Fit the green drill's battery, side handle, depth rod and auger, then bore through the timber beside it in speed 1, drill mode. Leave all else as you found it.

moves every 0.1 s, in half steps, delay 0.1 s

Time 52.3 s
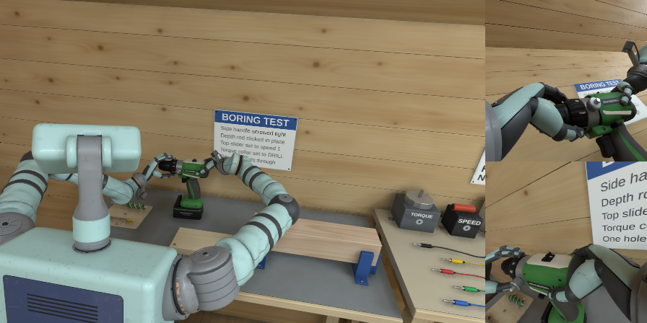C526 R466641517415553505506499600053t513508604i518574605m504574605e536622425 L440639518585521549497594466048t513491605i518429605m503431605e354610456

L506498498488500503500e506486500
L506496500475500503500
L506496500461500505500
L504496500450500505500
L505496502446500504500e501450487
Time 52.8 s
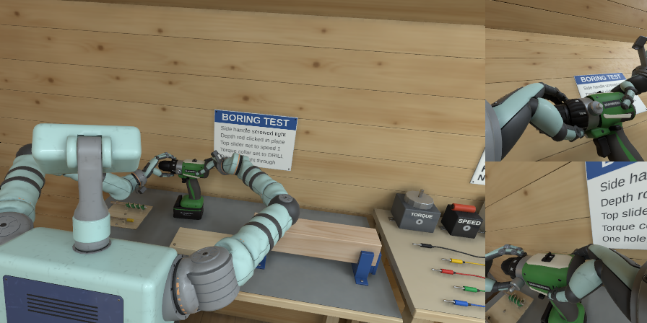C526 R466641517415553505506500600053t513508604i518574605m504574605e536622425 L440639518584535541495581442048t513491605i518429605m503431605e353602454

L505496502446500504500
L505496502444498505500
Rt497536490m501485498 L507496501444498505500
L507496501444500505500
L505498502444500505500
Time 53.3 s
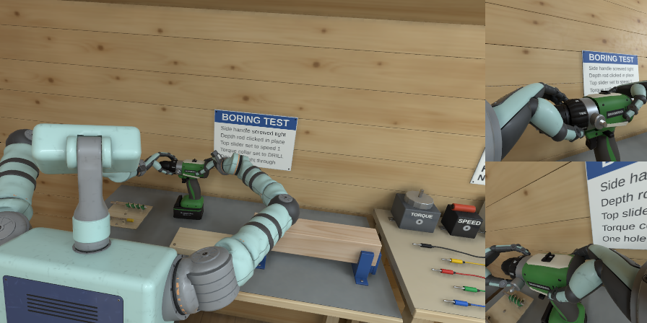C526 R466641517415553505506500600053t513508604i518574605m504574605e536622425 L440639519583553519494541409048t513491605i518430605m503431605e353591449

L505498502447500506500
L507498501447500506500
L507498501444500505500
L507498501444500505500e511516511
L507500501446500504500
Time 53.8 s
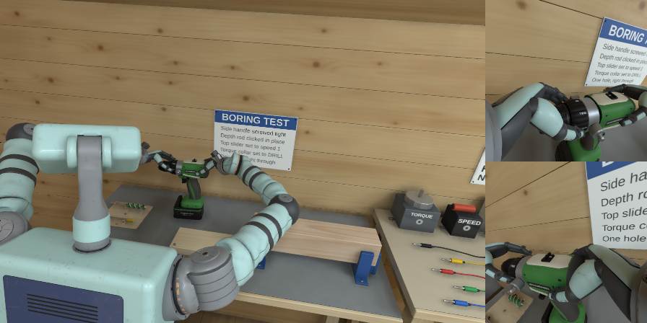C526 R466641517415553505506500600053t513508604i518574605m504574605e536622425 L440639519580558489494490401048t513491605i518430605m503432605e356588449

L505500502446498504500e513542523
L505500502446498504500
L504502500448500504500e535548527
L506500498456500503500
L506500498468500502500e529540519
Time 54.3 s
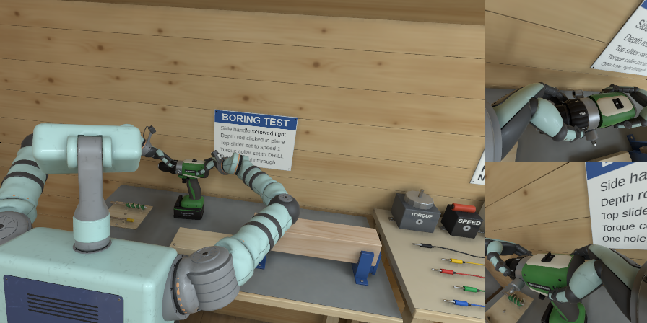C526 R466641517415553505506500600053t513508604i518574605m505574605e536622425 L440639520579550464497445416048t513492605i518430605m503432605e361597454

L507498495483502500500
L502498495t502473495i499517498m500510498
L496492500t501491500i499506500m500503500
L485486506500500500500t500501500i500499500m500499500
L465474514t500501500i500499500e496518506
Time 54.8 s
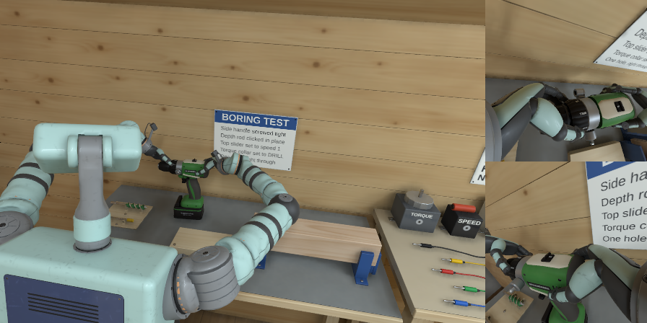C526 R466641517415553505506500600053t513508604i518574605m505574606e536622425 L439638521579547460496439421049t513492605i518430605m503432605e362600456

L451466522t500503500i500498500m500498500e496526506
L454470520t500507500i500494500m500494500e504524509
L467476515t500510499i500489500m500488500e509518507
L480484508t500509500i500489500m500489500e511516506
L493488503i500495500e512512504
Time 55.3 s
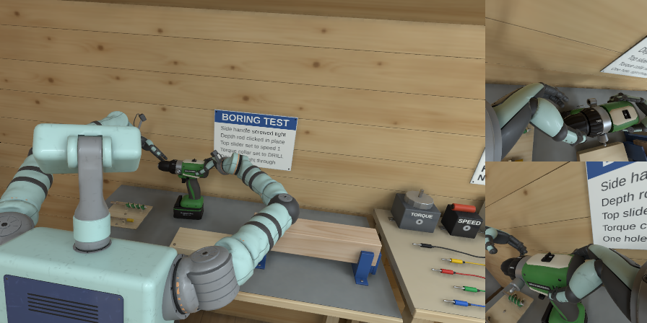C526 R466641517415553505506500600053t513508604i518574605m505574606e536622425 L427631526579547460496439421069t513501604i518419605m503421605e361604456

L499494498
Rt499536490
Lt500499500
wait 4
L502496495
hold
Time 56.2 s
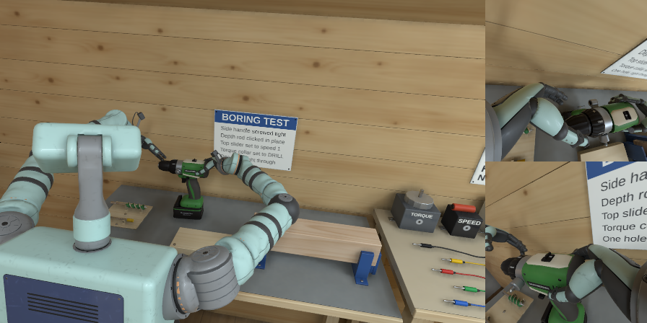C526 R466641517415553505506500600053t513508604i518574605m505574606e536622425 L427631526579547460496439421072t513503605i518418605m503419605e361605456

hold
hold
L490498487513506506500
L474500478528512510500e447506487
L455500468544516513500
L444500462558522516500
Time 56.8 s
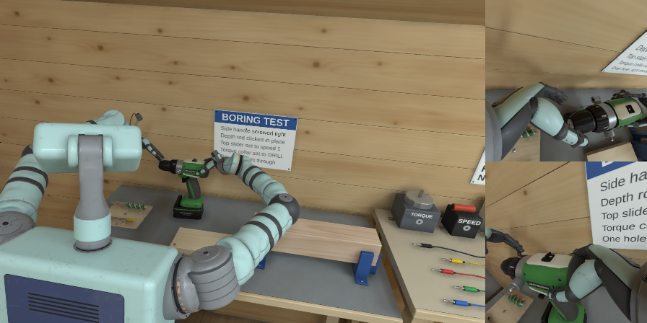C526 R466641517415553505506500600053t513508604i518574605m505574606e536622425 L424632524575554462495448415072t513503605i518418605m503419605e354604455

L440498457563524518500
L443500454563524518500
L447500452562524516500
L448502452561524519500
L448504452561524519500
